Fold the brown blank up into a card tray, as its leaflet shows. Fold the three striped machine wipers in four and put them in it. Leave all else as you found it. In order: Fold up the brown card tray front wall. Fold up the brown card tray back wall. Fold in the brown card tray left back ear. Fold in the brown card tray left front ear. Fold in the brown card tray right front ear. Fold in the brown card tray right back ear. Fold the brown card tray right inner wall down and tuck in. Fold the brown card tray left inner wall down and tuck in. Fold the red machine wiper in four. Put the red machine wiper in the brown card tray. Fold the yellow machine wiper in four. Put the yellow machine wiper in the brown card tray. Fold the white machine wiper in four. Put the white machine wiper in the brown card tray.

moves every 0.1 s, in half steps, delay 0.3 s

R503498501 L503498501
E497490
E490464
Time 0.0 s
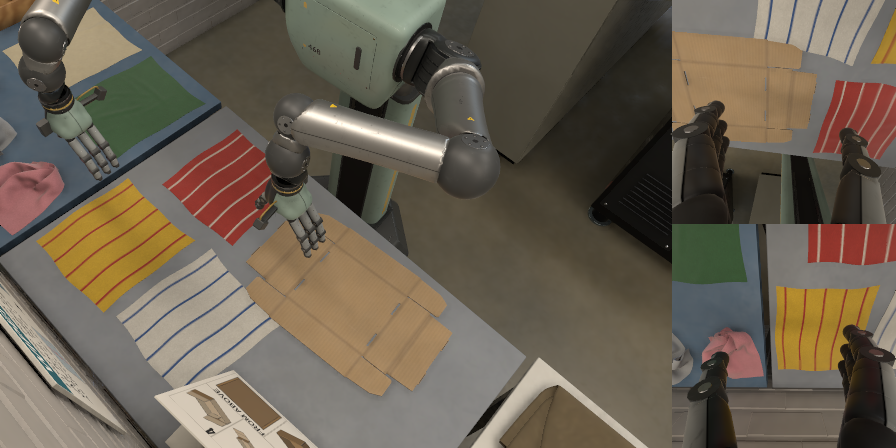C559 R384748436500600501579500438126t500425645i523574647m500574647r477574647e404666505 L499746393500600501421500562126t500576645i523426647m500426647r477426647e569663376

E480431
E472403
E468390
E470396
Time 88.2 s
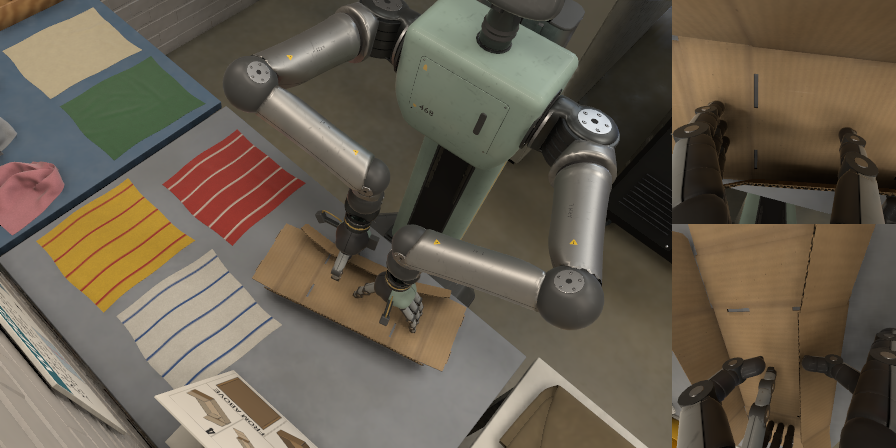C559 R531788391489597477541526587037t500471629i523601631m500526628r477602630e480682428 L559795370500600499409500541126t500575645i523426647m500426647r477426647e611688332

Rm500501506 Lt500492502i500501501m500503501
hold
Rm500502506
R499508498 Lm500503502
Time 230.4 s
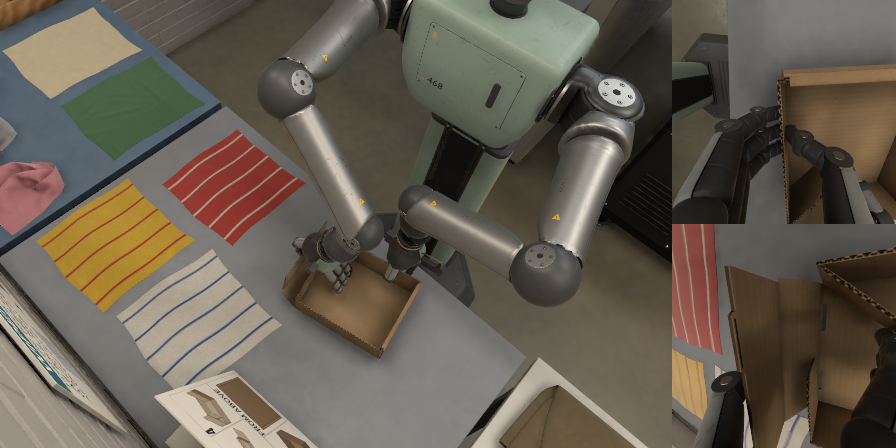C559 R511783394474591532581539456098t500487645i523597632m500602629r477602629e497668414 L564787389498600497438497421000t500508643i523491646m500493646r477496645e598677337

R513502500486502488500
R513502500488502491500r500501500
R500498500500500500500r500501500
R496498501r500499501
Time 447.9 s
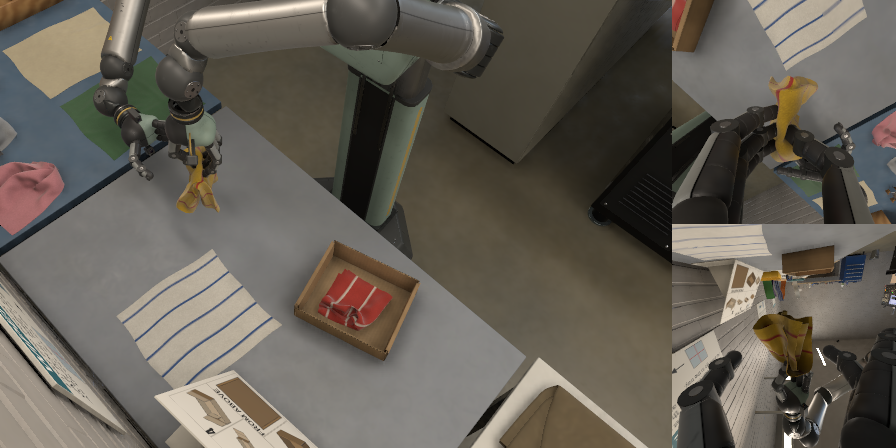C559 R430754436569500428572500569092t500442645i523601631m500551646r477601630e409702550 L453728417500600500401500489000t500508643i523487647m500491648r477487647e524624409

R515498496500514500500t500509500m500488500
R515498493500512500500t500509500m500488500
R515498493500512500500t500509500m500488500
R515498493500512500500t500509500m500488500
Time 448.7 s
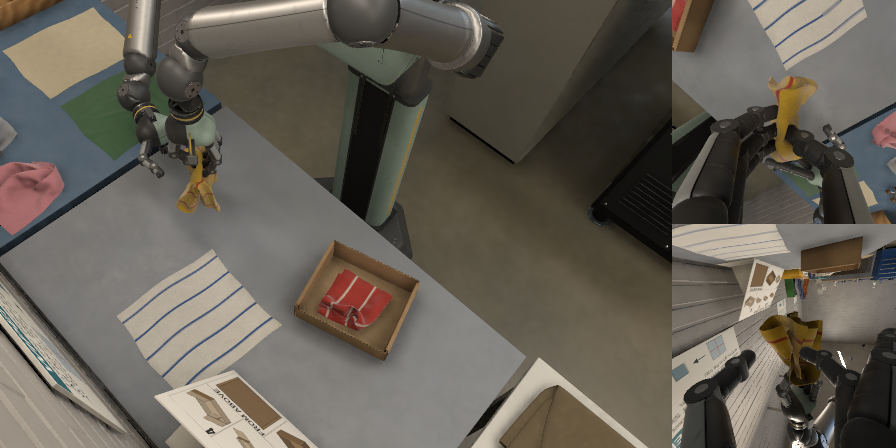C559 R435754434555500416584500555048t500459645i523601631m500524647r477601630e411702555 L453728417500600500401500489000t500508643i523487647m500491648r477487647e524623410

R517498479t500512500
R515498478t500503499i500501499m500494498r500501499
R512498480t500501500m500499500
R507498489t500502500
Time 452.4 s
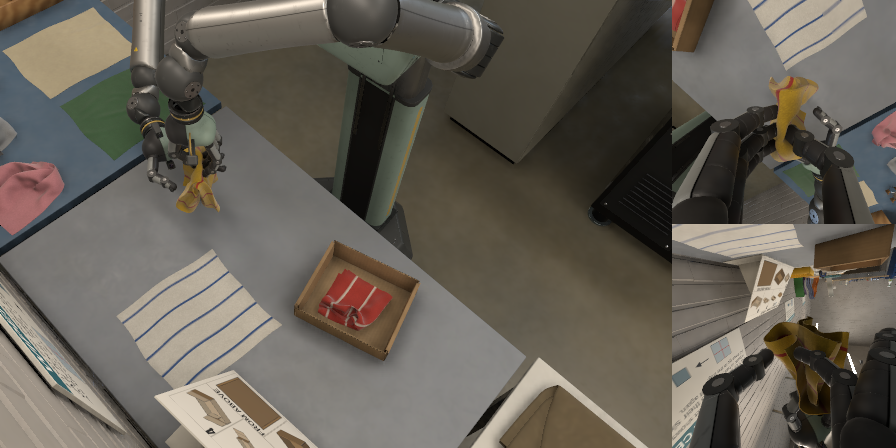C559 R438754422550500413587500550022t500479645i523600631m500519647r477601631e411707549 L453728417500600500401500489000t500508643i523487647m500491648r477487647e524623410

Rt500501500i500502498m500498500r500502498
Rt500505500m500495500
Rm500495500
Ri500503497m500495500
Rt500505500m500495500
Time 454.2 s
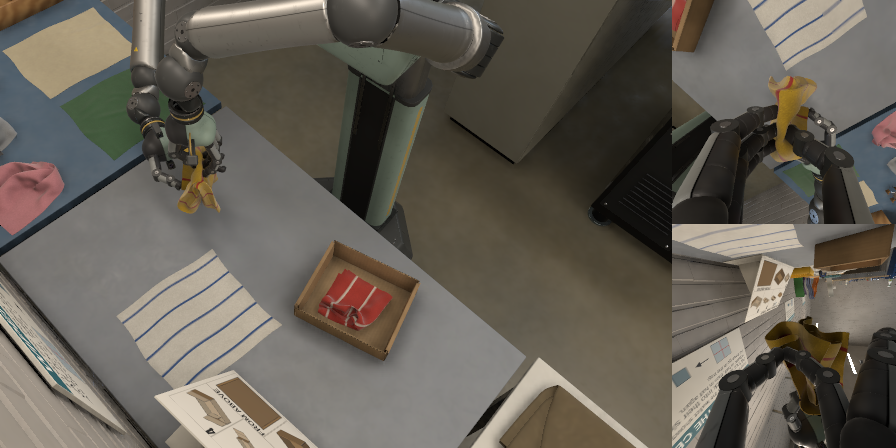C559 R438754422550500413587500550000t500492646i523599632m500505648r477600632e411707549 L453728417500600500401500489000t500508643i523487647m500491648r477487647e524623410

Ri500494505r500493505
Ri500494505m500471483r500493505
Ri500493505r500493505
Ri500494504r500493504
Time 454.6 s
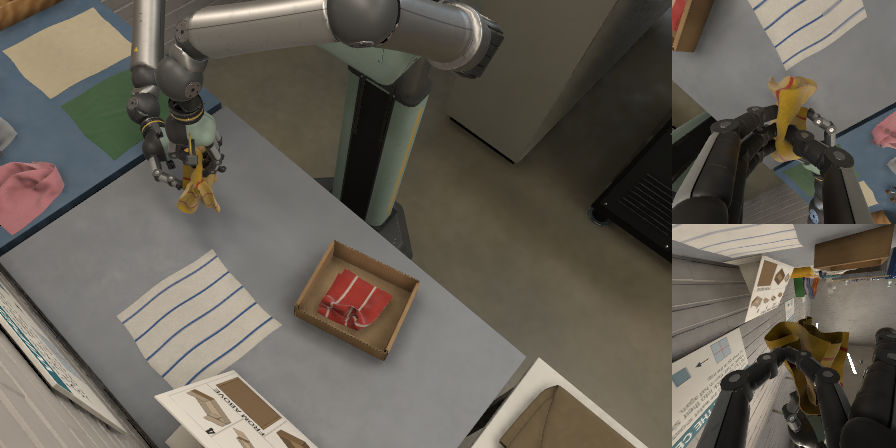C559 R438754422550500413587500550000t500494646i523598633m500505648r477598633e411707549 L453728417500600500401500489000t500508643i523487647m500491648r477487647e524623410

Ri500494504r500493504
Ri500494504
Rr500494503
hold
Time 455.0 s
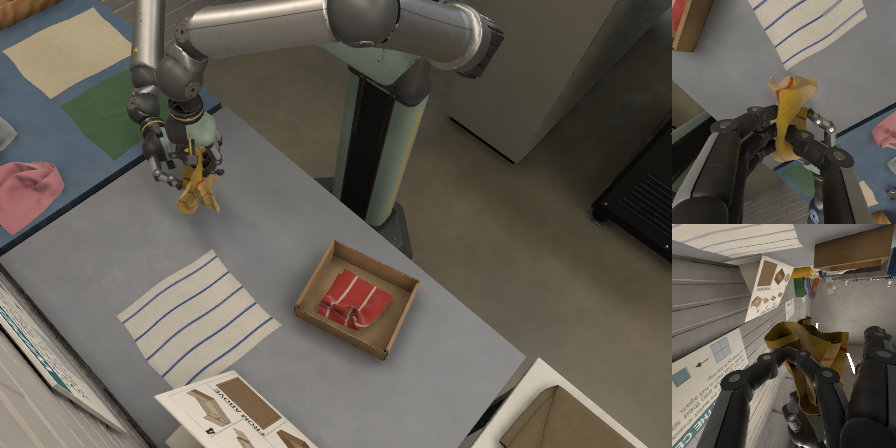C559 R438754422550500413587500550000t500494646i523590639m500505648r477589640e411707549 L453728417500600500401500489000t500508643i523487647m500491648r477487647e524623410

Ri500499500r500495502
Rr500496502
hold
Ri500497501r500498501
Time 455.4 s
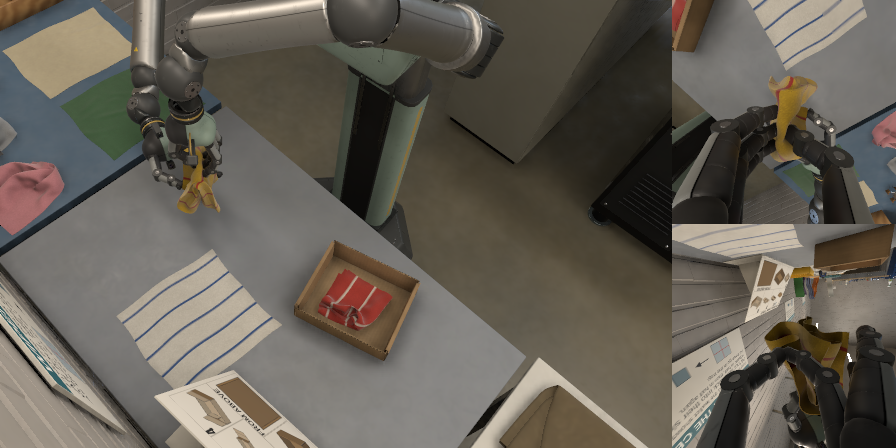C559 R438754422550500413587500550000t500494646i523585642m500505648r477582643e411707549 L453728417500600500401500489000t500508643i523487647m500491648r477487647e524623410

Ri500496502
Ri500495502
R500498503i500496502
R495496507i500497501
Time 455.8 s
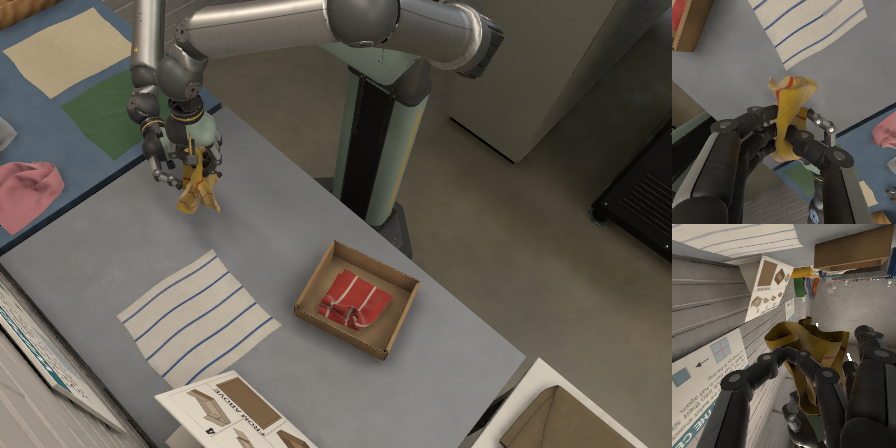C559 R438754422550500413587500550000t500494646i523583643m500505648r477578645e411707549 L453728417500600500401500489000t500508643i523487647m500491648r477487647e524623410

R492496509i500498501
R490496510
R490494510
R490494510
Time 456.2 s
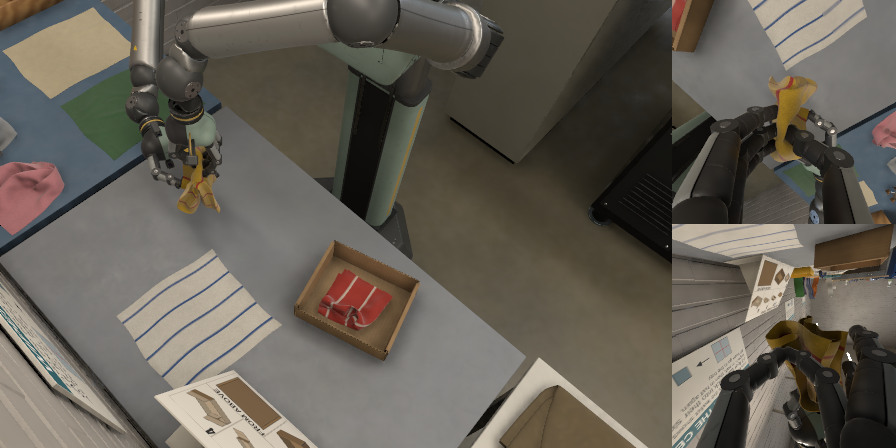C559 R438754422550500413587500550000t500494646i523579645m500505648r477578645e411707550 L453728417500600500401500489000t500508643i523487647m500491648r477487647e524623410

R490494510
R490496510
R490496510
R492496509t500500499i500507497m500499498r500507496
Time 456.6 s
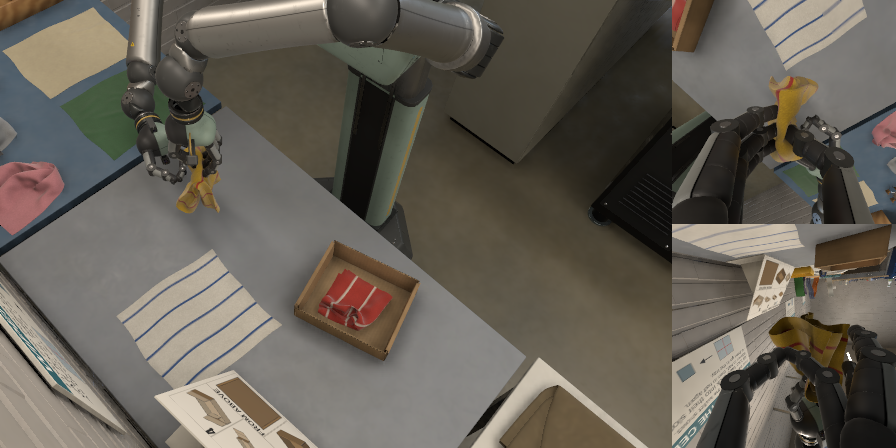C559 R435753425550500413587500550000t500494646i523578645m500505648r477578645e411705551 L453728417500600500401500489000t500508643i523487647m500491648r477487647e524623410

R497496505i500515492r500515492
Ri500518489r500518489
Rt500507497i500514490m500489495r500515491
Rt500513494i500504497m500479489r500504497
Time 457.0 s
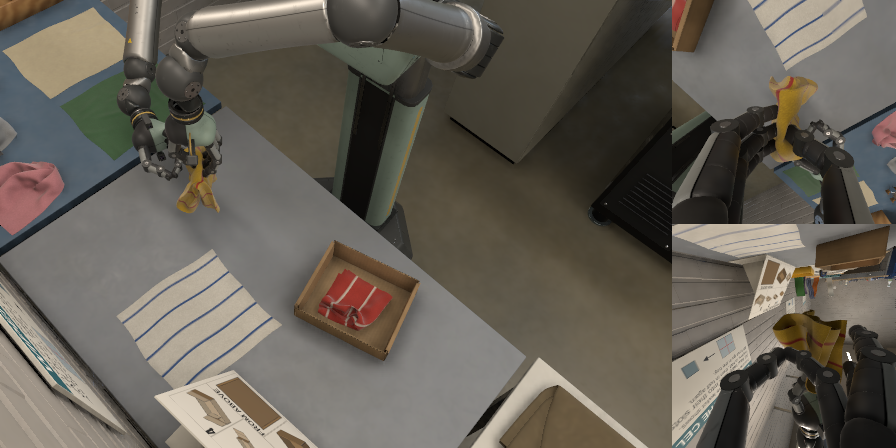C559 R432752427550500413587500550000t500493646i523581644m500506648r477581644e411704553 L453728417500600500401500489000t500508643i523487647m500491648r477487647e524623410

Rt500514493i500495503m500478488r500495503
Rt500511495m500483491r500494504
Ri500493504r500493504
Ri500495503m500482491r500495503
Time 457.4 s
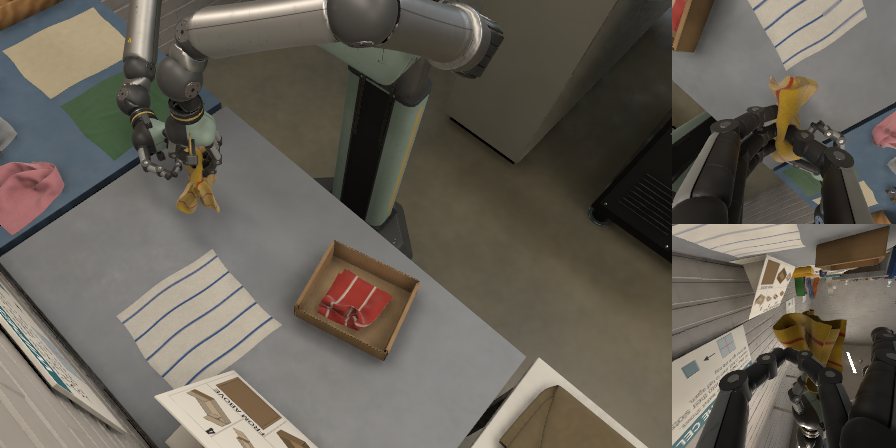C559 R432752427550500413587500550000t500494645i523595635m500506647r477595635e411704553 L453728417500600500401500489000t500508643i523487647m500491648r477487647e524623410

Rr500495503
Ri500497502
hold
Ri500499501
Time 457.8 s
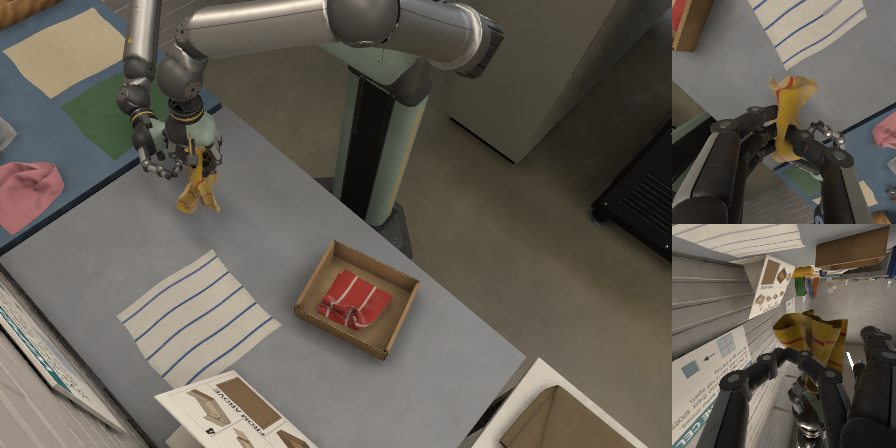C559 R432752427550500413587500550000t500494645i523588639m500506647r477588639e411704553 L453728417500600500401500489000t500508643i523487647m500491648r477487647e524623410

hold
hold
hold
hold
hold
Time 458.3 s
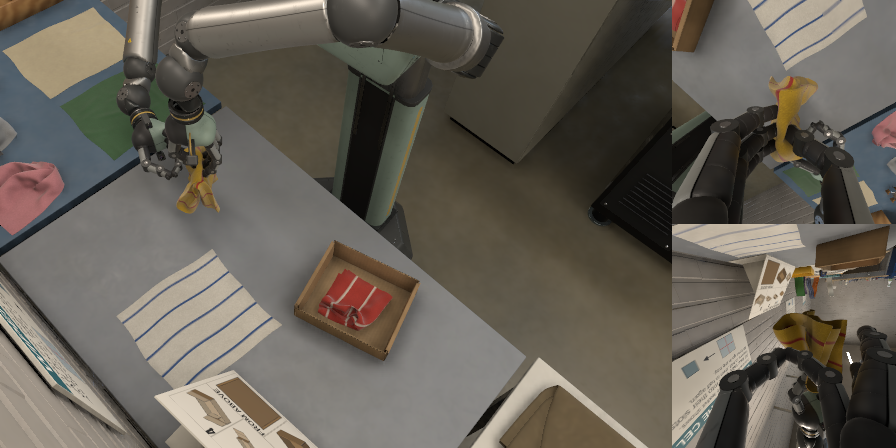C559 R432752427550500413587500550000t500494645i523586641m500506647r477585641e411704553 L453728417500600500401500489000t500508643i523487647m500491648r477487647e524623410

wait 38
R508498501
R512498503t500507496i500502498m500486493r500503499
R517498505t500497499i500510494m500498497r500510494
R518498504t500489500i500515490m500509499r500515490
R520498502t500487500i500514489m500512499
R520498502i500507494r500509493
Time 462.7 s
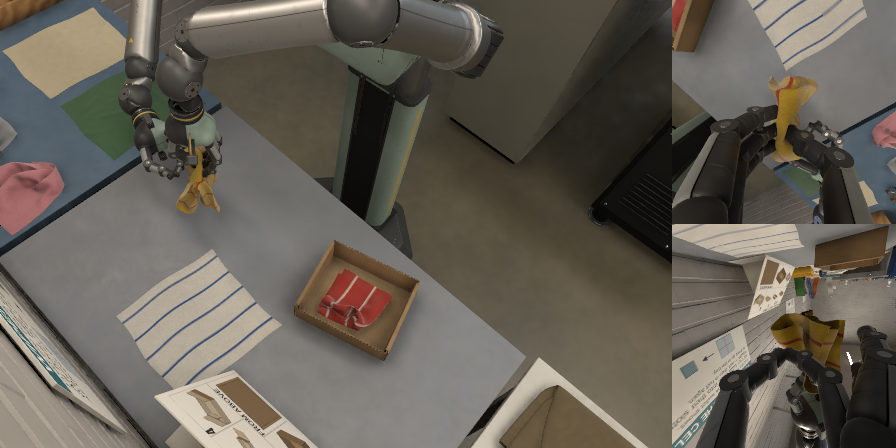C559 R433752427550500413587500550000t500494645i523586641m500506647r477588640e411704553 L453728417500600500401500489000t500508643i523487647m500491648r477487647e524623410

R518498504i500504496
R515498503
hold
hold
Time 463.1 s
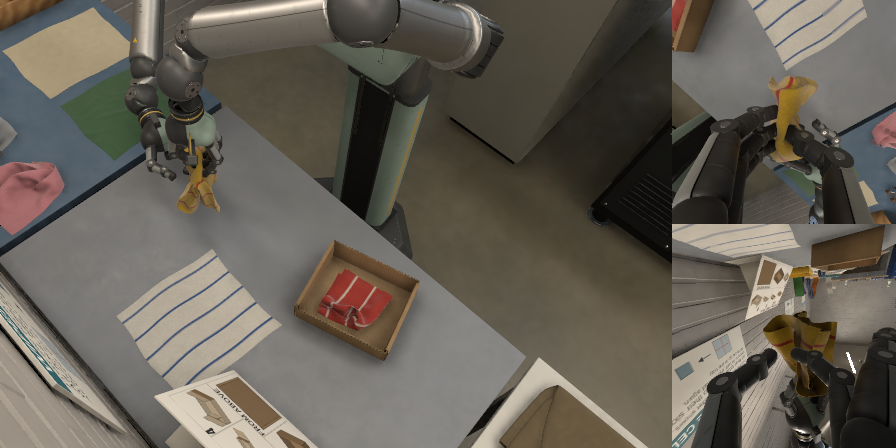C559 R437752428550500413587500550017t500482645i523599632m500516646r477602630e411704554 L453728417500600500401500489000t500508643i523487647m500491648r477487647e524623410

R503498500
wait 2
R506498498
R511498494
R514498492
R514498492
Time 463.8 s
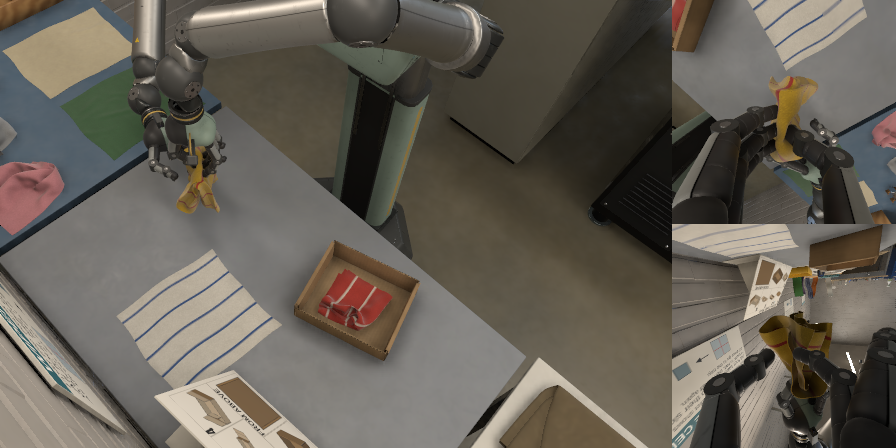C559 R438752428550500413587500550020t500480645i523599632m500518646r477602630e411704554 L453728417500600500401500489000t500508643i523487647m500491648r477487647e524623410

R514496492
R514496492
R513498490
R510498487
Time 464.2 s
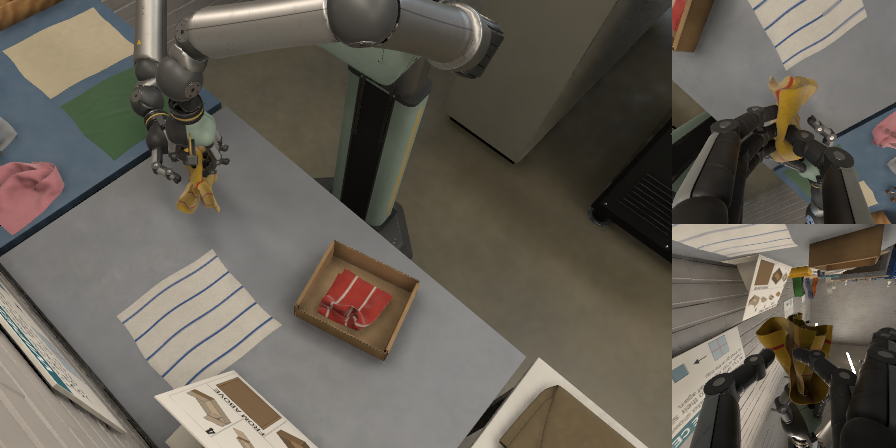C559 R440752426550500413587500550020t500480645i523599632m500518646r477602630e411705553 L453728417500600500401500489000t500508643i523487647m500491648r477487647e524623410

R507498487
R506498488
R504500489
R503498490
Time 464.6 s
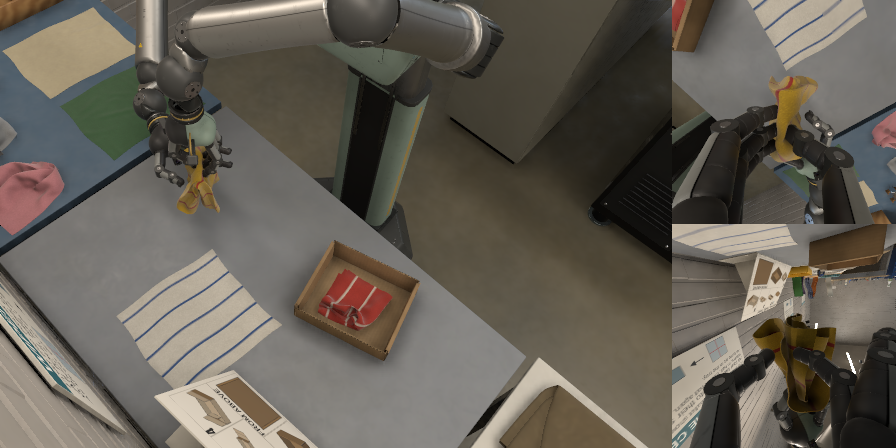C559 R442752424550500413587500550020t500480645i523599632m500518646r477602630e411706552 L453728417500600500401500489000t500508643i523487647m500491648r477487647e524623410

hold
R502498499
hold
hold
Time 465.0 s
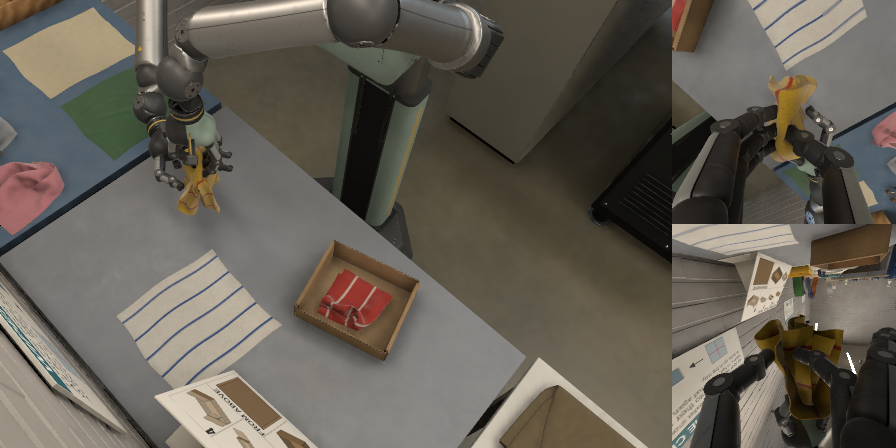C559 R442752421550500413587500550020t500480645i523599632m500518646r477602630e411707550 L453728417500600500401500489000t500508643i523487647m500491648r477487647e524623410

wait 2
Rt500501500m500499500
Rt500505500m500496500
hold
Rm500496500
Rt500505500m500496500
Rm500496500
Rt500505500m500496500
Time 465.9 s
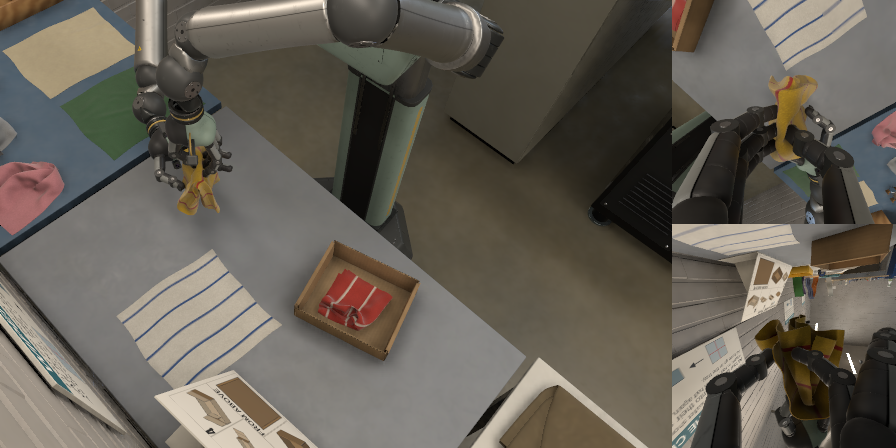C559 R442752421550500413587500550015t500483645i523599632m500515646r477602630e411707550 L453728417500600500401500489000t500508643i523487647m500490648r477487647e524623410

Rt500505500m500496500
Rt500505500m500496500
Rt500505500m500496500
Rt500505500m500495500
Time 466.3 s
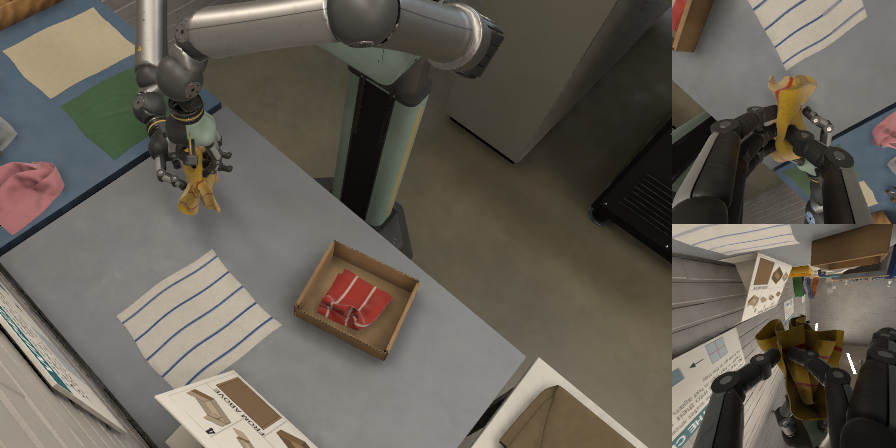C559 R442752421550500413587500550006t500488645i523599632m500511646r477602630e411707550 L453728417500600500401500489000t500508643i523487647m500490648r477487647e524623410

Rt500505500
Rt500506499m500494499
Rt500505498i500503497m500493497
Rt500511494i500501499m500483492r500499501
Rt500517491i500498502m500475486r500495504
